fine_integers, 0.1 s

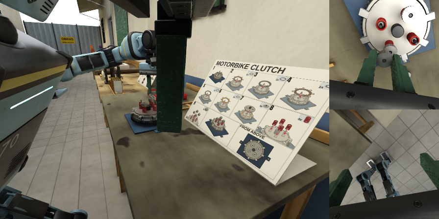R 398 -338 253, 0 0 -100, -35 -94 0, 110. L 488 269 131, -1 1 -100, -94 35 1, 24. Base. Camera 389 -398 307, 21 91 -36, 98 -22 1
39824,-33812,25276,30894,-5640,16,11000,48811,26885,13108,17853,-25804,-147,2378,0,0,0

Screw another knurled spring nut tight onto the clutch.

39811,-33805,25274,30901,-5644,8,11000,48822,23092,12708,19818,-24319,-142,1031,1,2,0
